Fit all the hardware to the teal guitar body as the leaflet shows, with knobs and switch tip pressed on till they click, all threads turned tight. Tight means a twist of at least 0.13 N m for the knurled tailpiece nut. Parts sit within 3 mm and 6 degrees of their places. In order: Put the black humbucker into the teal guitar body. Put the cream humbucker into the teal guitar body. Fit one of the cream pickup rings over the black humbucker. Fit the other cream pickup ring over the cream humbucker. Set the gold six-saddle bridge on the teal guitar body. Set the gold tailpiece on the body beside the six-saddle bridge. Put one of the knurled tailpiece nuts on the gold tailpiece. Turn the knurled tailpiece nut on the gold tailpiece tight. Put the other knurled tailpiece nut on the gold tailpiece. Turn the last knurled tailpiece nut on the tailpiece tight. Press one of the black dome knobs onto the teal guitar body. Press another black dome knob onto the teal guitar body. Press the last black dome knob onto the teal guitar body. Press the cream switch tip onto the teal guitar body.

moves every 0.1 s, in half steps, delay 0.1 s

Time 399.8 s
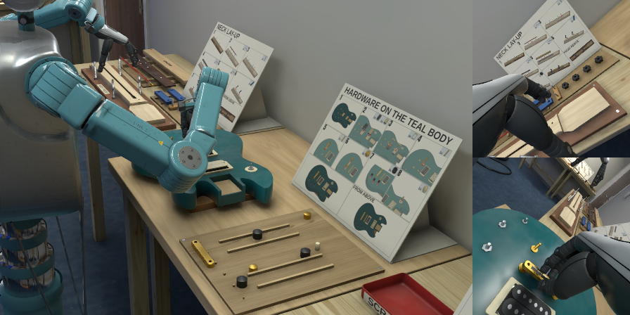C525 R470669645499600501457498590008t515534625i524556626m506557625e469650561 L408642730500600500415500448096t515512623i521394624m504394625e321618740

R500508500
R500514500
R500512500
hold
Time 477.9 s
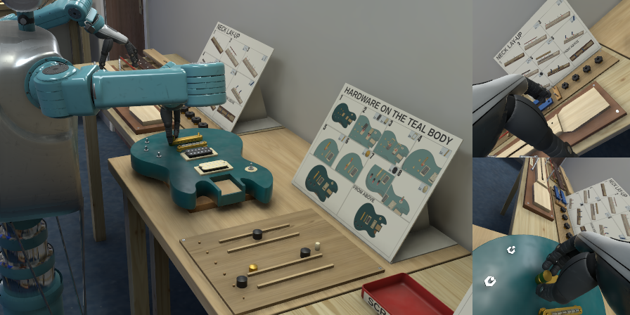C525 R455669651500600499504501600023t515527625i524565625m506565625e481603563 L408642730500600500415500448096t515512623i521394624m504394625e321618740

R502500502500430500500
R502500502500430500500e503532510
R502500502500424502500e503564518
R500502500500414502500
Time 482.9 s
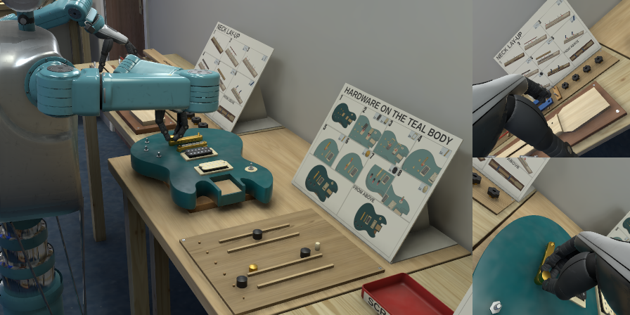C525 R455669651500600500596500527005t509537623i524558625m506556625e478614589 L408642730500600500415500448096t515512623i521394624m504394625e321618740

Ri499502500
Rt501499500i499502500m500502500
Rt502498500i500502500m500502500
Rt503494500i500505500m500506500
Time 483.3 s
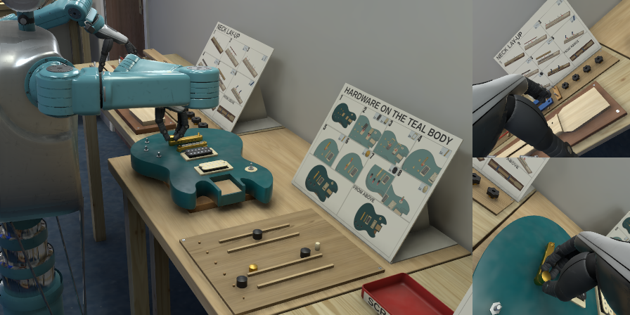C525 R455668651499600500596500526010t507535623i524561626m506559625e478613589 L408642730500600500415500448096t515512623i521394624m504394625e321618740

Rt506491501i500508500m500509500
Rt506492501i500505500m500507500
Rt504496501i500502500
Rt502500500
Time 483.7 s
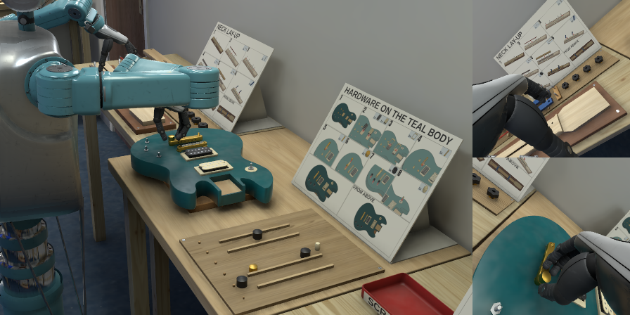C525 R455668652499600500597501526026t514526624i524568626m506567625e478613589 L408642730500600500415500448096t515512623i521394624m504394625e321618740

Rt501501500e500492502
hold
Re500488502
hold
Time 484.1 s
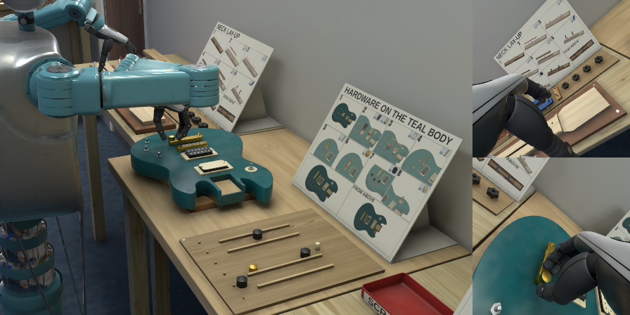C525 R455668652499600500597501526026t515527624i524567626m506567625e478611589 L408642730500600500415500448096t515512623i521394624m504394625e321618740

hold
hold
R502476498t500498500i500502500m500502500e500466498
R507454491500498500500e503444488
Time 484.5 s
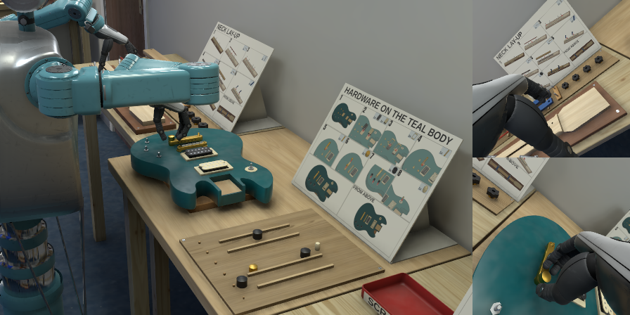C525 R455668651499600500597501526026t515527624i524567626m506567625e478608589 L408642730500600500415500448096t515512623i521394624m504394625e321618740

R526454464500496500500e513454449
R546472435498494500500e524476406
R559486416500492500500e522488376
R562498410500492500500e513498363
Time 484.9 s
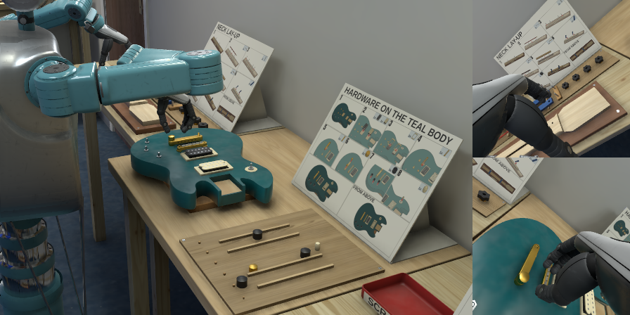C525 R462660642500600500596500530029t515525624i524569626m506569625e481602572 L408643730500600500415500448096t515512623i521394624m504394625e321618740

R560500410500492500500e499506360
R558500410498492500500e487516359
R558500408498492500500e471516360
R558500406500492500500e454512357
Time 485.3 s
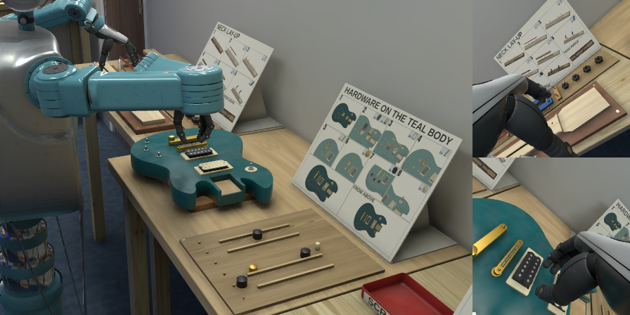C525 R474660622499600500593501536029t515525624i524569626m506569625e478604542 L408643730500600500415500448096t515512623i521394624m504394625e321618740

R556500406500492500500e441510366
R552500404500492500500e428512378
R550500403500492500500
R548500401500492498500
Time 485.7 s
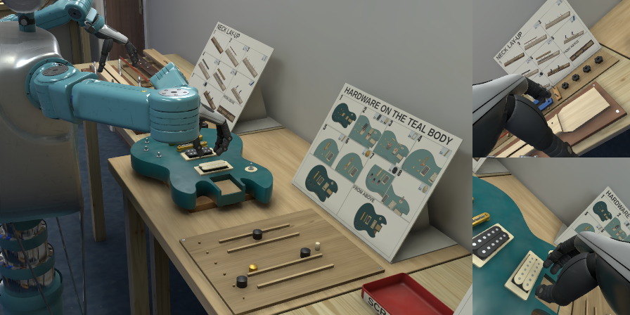C525 R485660602499600500591501541029t515525624i524569626m506569625e462607515 L408642730500600500415500448096t515512623i521394624m504394625e321618740

R545502399498492498500
R541500399498492500500
R539500399500492500500
R537500397500492500500
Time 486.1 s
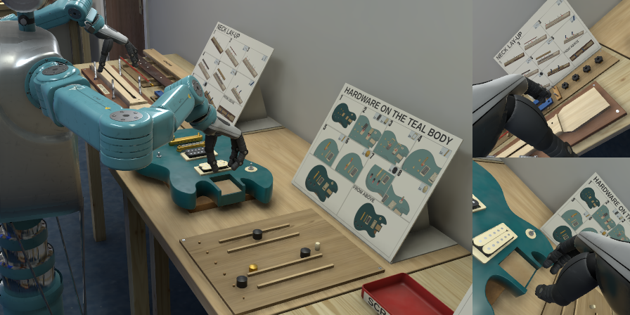C525 R494660580500600500588500547029t515525624i524569626m506569625e442610499 L408642730500600500415500448096t515512623i521394624m504394625e321618740

R533500396500492500500
R531500396498492500500e434512470
R529500394498492500500e445514482
R525500394500492500500
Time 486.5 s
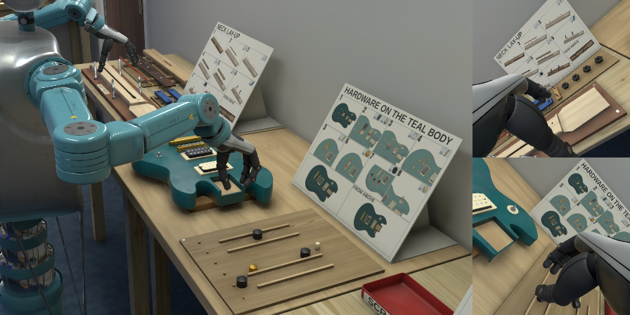C525 R500660560500600500586500551029t515525624i524569626m506569625e430612494 L408642730500600500415500448096t515512623i521394624m504394625e321618740

R523502394500490498500
R523504394498490498500
R521514396498492500500e478512495
R520528402498492500500e490516499
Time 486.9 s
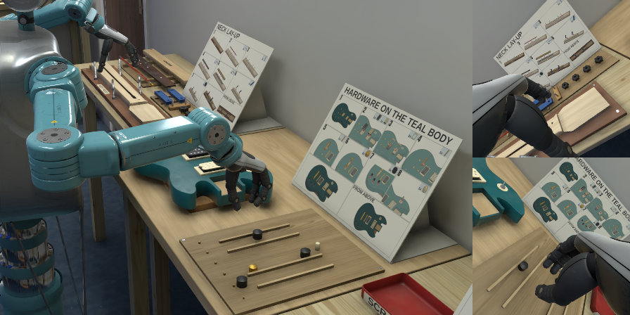C525 R505660535500600500582500557029t515525624i524569626m506569625e420614491 L408642730500600500415500448096t515512623i521394624m504394625e321618740

R515548423498492500500
R511560449498494500500
R504560474498496500500
R501548492
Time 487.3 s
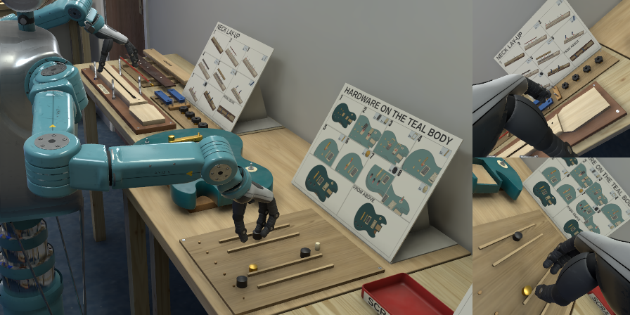C525 R507669521500600500579500561029t515525624i524569626m506569625e420616492 L408642730500600500415500448096t515512623i521394624m504394625e321618740

R500526498500498498500
R500508500
R500502500500500500500
hold
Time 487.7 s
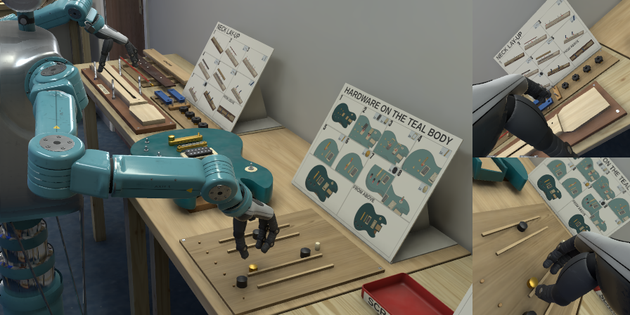C525 R508676520500600500578500562029t515525624i524569626m506569625e421617492 L408642730500600500415500448096t515512623i521394624m504394625e321618740

R500504500
R500518502
R500536504
R500542504
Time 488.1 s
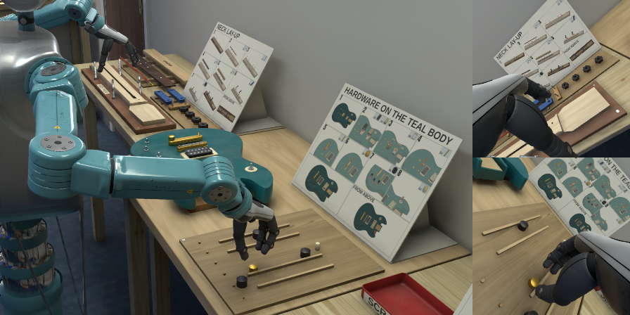C525 R508679520500600500578500562029t515525624i524569626m506569625e422617492 L408642730500600500415500448096t515512623i521394624m504394625e321618740

R500536502
R500520500
hold
hold
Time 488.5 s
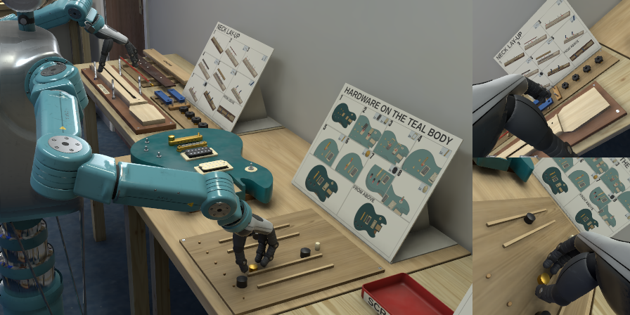C525 R508685520500600500578500562029t515525624i524569626m506569625e423617492 L408642730500600500415500448096t515512623i521394624m504394625e321618740

hold
Rt500505500i500494500m500495500
hold
Ri500494500
Rt500504500i500494500m500495500
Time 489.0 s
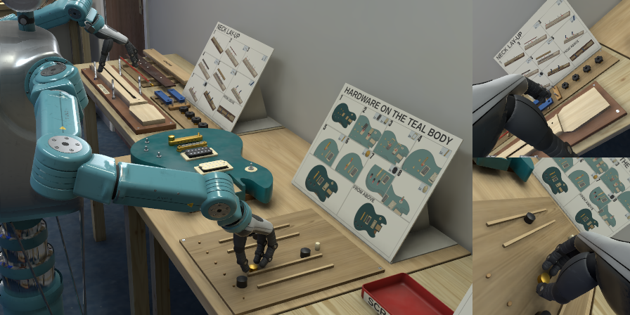C525 R508685520500600500578500562020t515529624i524564626m506565625e423617492 L408642730500600500415500448096t515512623i521394624m504394625e321618740

Rt500504500i500494500m500495500
Ri500494500m500495500
Rt500504500i500493499m500495500
Rt501500500i500498499m501500500
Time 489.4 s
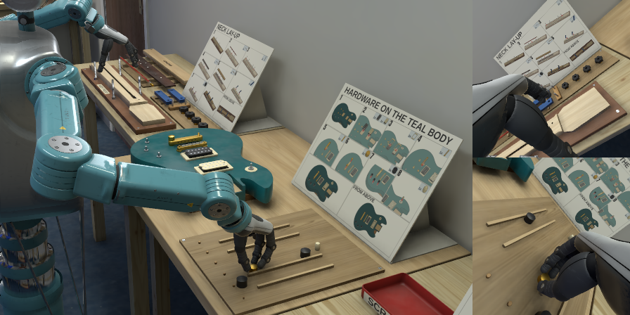C525 R508685520500600500578500562012t515532624i524558626m506560625e423617492 L408642730500600500415500448096t515512623i521394624m504394625e321618740

R500502500t501505499i499498499m500499499
Rt501507498i499498499m500498498
hold
Rt500507498i499496499m500497499
